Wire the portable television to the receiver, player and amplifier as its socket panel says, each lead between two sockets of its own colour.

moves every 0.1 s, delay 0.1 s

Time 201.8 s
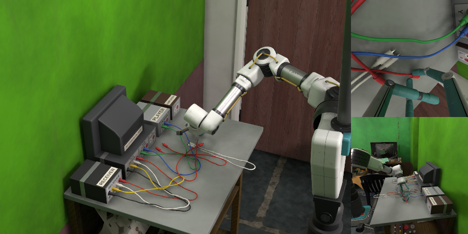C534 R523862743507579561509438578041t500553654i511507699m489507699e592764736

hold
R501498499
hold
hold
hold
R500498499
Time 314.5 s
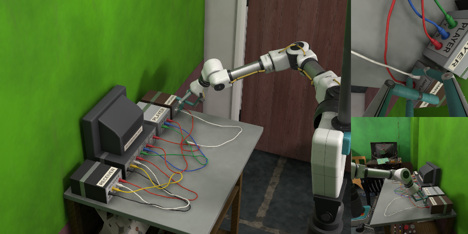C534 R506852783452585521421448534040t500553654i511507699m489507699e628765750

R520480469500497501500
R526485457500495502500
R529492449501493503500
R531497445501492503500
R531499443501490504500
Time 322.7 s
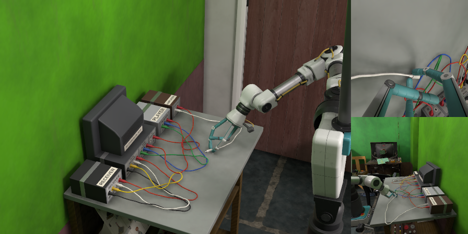C534 R539862720443579476427438470040t500553654i511506700m488506699e665770749

hold
Ri493496498m507496499
Ri492496498m508496498
Ri490496497m510497497
Ri489497496m511497496
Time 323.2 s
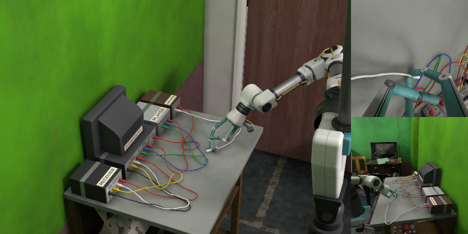C534 R539861720443579476427438470034t500553654i508503699m492503700e665770749

Ri488498496m512498496
Ri488499496m512499496
Rm513500496
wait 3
R500498498
R500497498
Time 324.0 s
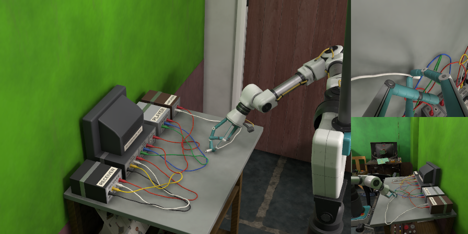C534 R539862720443579476427438470035t500553654i508504700m492504700e665770749

R500495498
R500489499
R499481499
R494469498500504500500e503492500
R486461496500509500500
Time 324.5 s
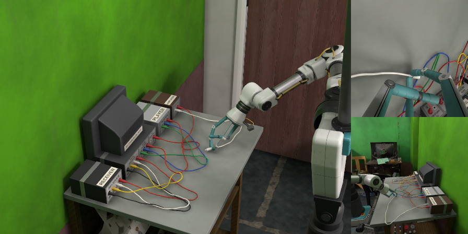C534 R539859720443579476427438470035t500553654i508504700m492504700e665769749

R473467495501515499500
R462480494500519499500
R455491494500522499500
R455496494500523500500
R457497493500523501500
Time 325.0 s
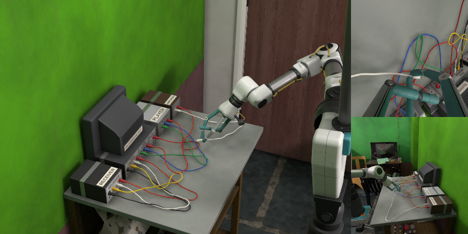C534 R527848720441580488422440485035t500553654i508504700m492504700e656768750

R458497493500523501500e446507499
R457498493500524500500
R455498494501524500500
R452498494501524500500
R449499494500522500500
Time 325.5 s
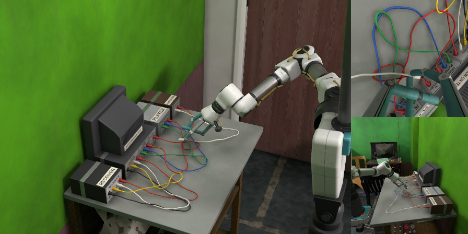C534 R510848719440580507421440510035t500553654i508504700m492505700e632771750

R449504496500518500500e439507482
R452510498500513500500
R464512501501508500500
R477511501
R489507501
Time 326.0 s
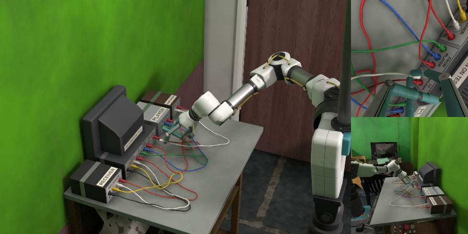C534 R488851719445581523426441532035t500553654i508504700m492505700e607774743

hold
hold
hold
hold
R498498501499500499500
R495498502499500498500
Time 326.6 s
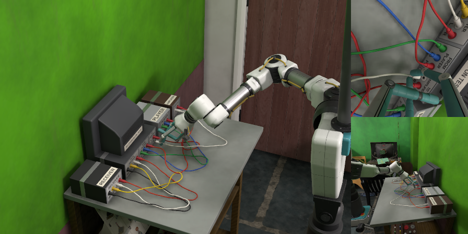C534 R485853720445580524427440532035t500553654i508504700m492505700e605776742

R492497503498500496500
R491498503
R492497502499500497500
R494498502
R495498501
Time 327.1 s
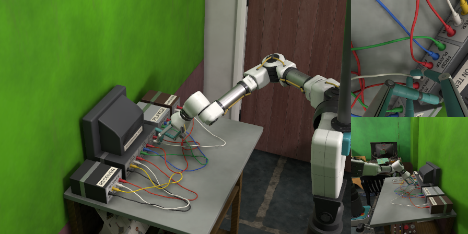C534 R482853721449583522424444534035t500553654i508504700m492505700e602774741

R497499501
R498499500
hold
hold
R497498499
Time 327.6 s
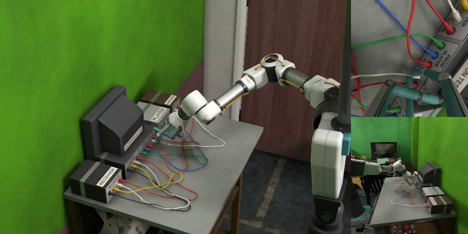C534 R481853722449583522424445534034t500553654i508503700m492504700e600774740

R496498500
R496498500
Ri488501496
Ri489502497m512502497
hold
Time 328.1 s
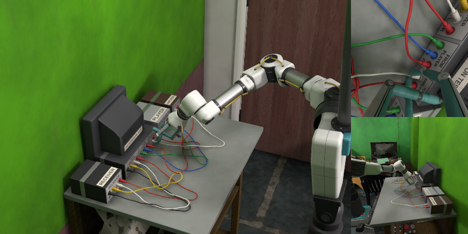C534 R480853722450583522424445534034t500553654i508501699m492502699e600774740

hold
Ri488499495m513497495
Ri484500494m517496493
Ri480501493m518498493
Rm520500493
Rm521502493
hold
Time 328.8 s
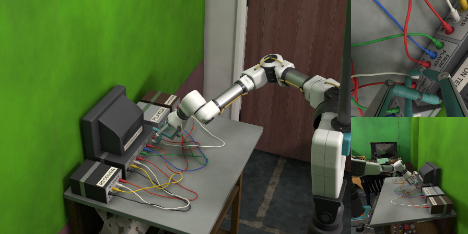C534 R479853722450583522424445534033t500553654i507500698m492501699e599774740

hold
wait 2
R494497502
R488496504
R483494506e488496494
R482493506i481504494m520504494
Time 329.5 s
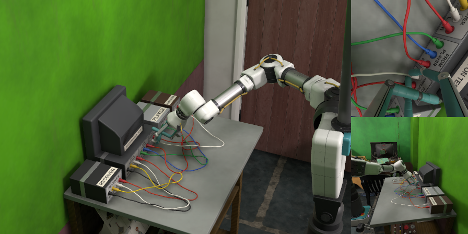C534 R479853723450584522424445534033t500553654i507500698m492501698e599774739

R485494505i482506495m520506495
R490495504i482509496m518511497
R497497501
R504498498
R508499496
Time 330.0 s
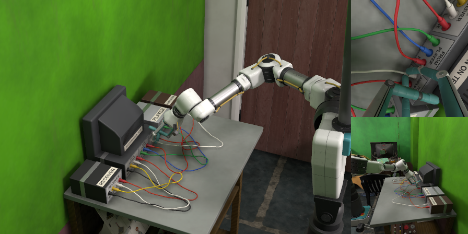C534 R476852724450584522423446534036t500553654i508493697m493494697e596773738

R509499496
hold
R503497498
hold
hold
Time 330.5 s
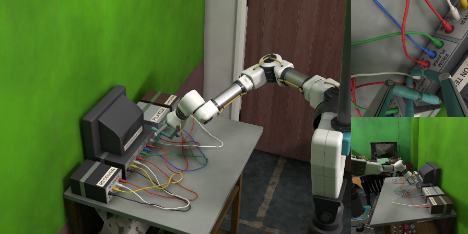C534 R479853723450584522424445534034t500553654i508503699m493504700e599774739

hold
Ri504502500m493504500
Ri505503500m489506500
R500498499i507504500m487507499
Ri504502500m494503500
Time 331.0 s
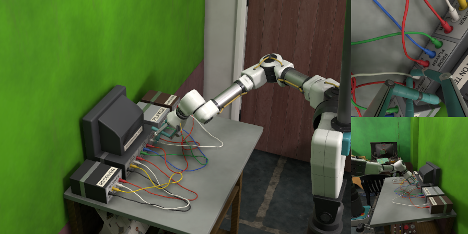C534 R479852723449583522424445534036t500553654i509504699m491505699e599773739

Ri499500500m503498500
Rm509495501
Rm509495501
Rm504498500
Rm500500499
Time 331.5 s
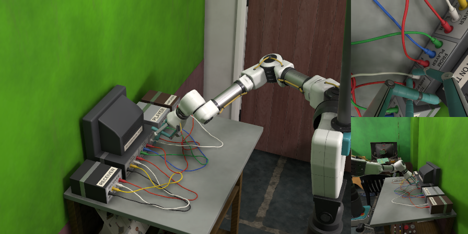C534 R478852723449583522424445534040t500553654i512506699m489506700e599774739

Rm498501499
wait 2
R502492498
R504484497
R508471496501500501500e507486505
R513460493501500502500e513482508
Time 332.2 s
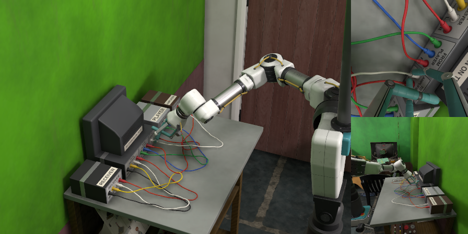C534 R479851722449583522424445534041t500553654i512506699m488507699e600773740

R522454488501500502500e518480510
R531453483501500502500e524482512
R537455479501500502500e527483512
R541457478501500502500e527484511
R542458477501500502500e527485510
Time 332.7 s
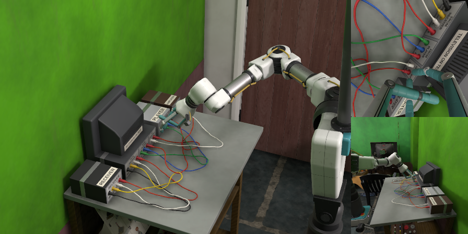C534 R487835718447582523425442533041t500553654i512506699m488507699e607765744

R542459477501500502500e526487509
R540461478e523487507
R537465479501500501500e521487506
R529472483501500501500
R520479488
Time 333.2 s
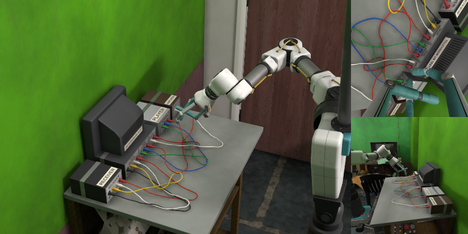C534 R505816709444579524428439532041t500553654i512506699m488507699e618759747

R512489493
R505494496
hold
hold
hold
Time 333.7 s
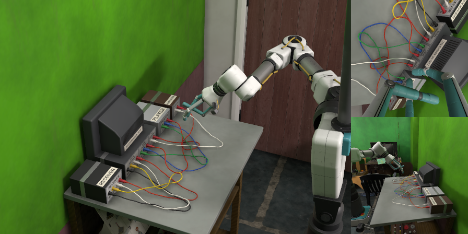C534 R511811706443579525428438532041t500553654i512506699m488507699e620757748

Rt500491511i511507500m487508500
Rt500482519i517510502m481511502
Rt500482518i524514504m476514504
Rt500480517i524514503m476514502
Rt500478516i525514501m475514501
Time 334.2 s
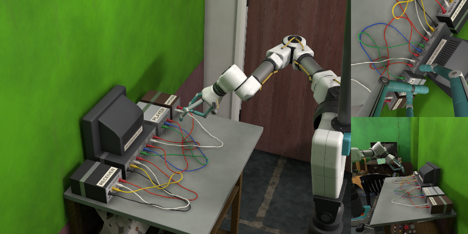C534 R511811706444579525428438532062t500535673i532519703m466520702e620757748

Rt500477515i525514499m475514499
Rt500476513i523513498m480511499
Rt500475511i517510498m485509499
Rt500474510i513508499m488507499
Rt500473508i510506499m490506499
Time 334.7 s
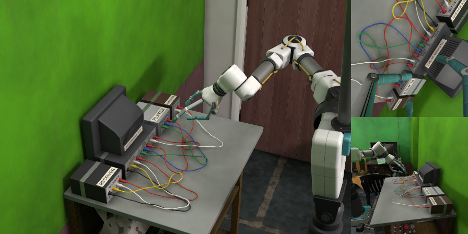C534 R511811706444579525428438532088t500500695i565537702m435537702e620757748

Rt500472506i509505499m491505499
Rt500472504i509505499m491505499
Rt500471502i508505499m492505499
Rt500471500m494503499
Rt500471498
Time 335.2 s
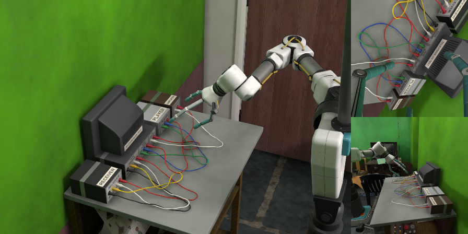C534 R511811706444579525428438532148t500449705i582547700m418547700e620757748

Rt500471496
Rt500477496
Rt500483497
Rt500488498
Rt500492499
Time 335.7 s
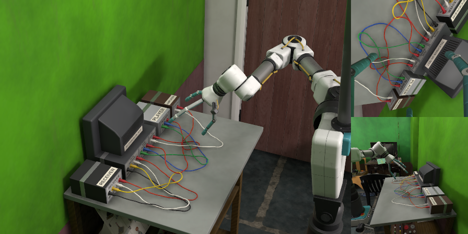C534 R511811706444579525428438532175t500410701i583548700m416548700e620757748

hold
hold
hold
hold
hold
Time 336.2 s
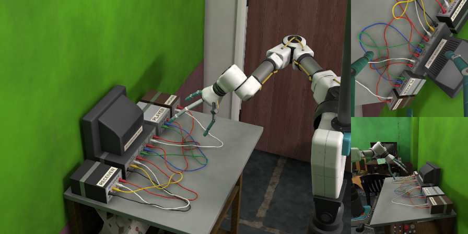C534 R511811706444579525428438532175t500404700i583548700m416548700e620757748

hold
hold
hold
hold
hold
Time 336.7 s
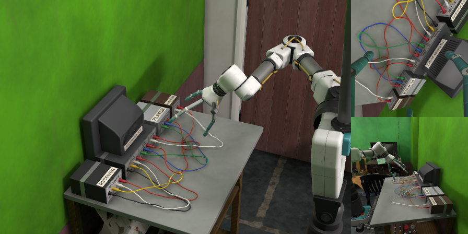C534 R511811706444579525428438532175t500404700i583548700m416548700e620757748

done
